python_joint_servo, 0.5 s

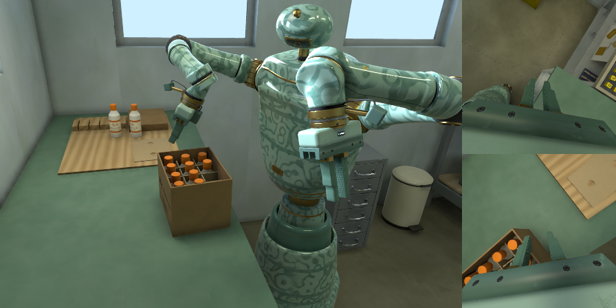R joints 121 25 -102 111 -133 114 -92, 498 -118 186, 33 -25 -91, -66 -75 -3, 32. L joints 156 65 -130 97 145 -138 164, 457 487 294, -1 35 -94, 100 0 -1, 16. Torso joints 261. Base. Camera 919 825 617, -51 -75 -43, -84 55 4
right.servo_j([2.112, 0.432, -1.777, 1.944, -2.321, 1.998, -1.600])
right.gripper.move(0.032)
left.servo_j([2.717, 1.127, -2.265, 1.687, 2.539, -2.404, 2.857])
left.gripper.move(0.016)
torso.move(0.261)
base.move(0.000, 0.000, 0.000)

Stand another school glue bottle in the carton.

right.servo_j([2.168, 0.810, -1.844, 2.052, -2.318, 2.029, -1.648])
right.gripper.move(0.037)
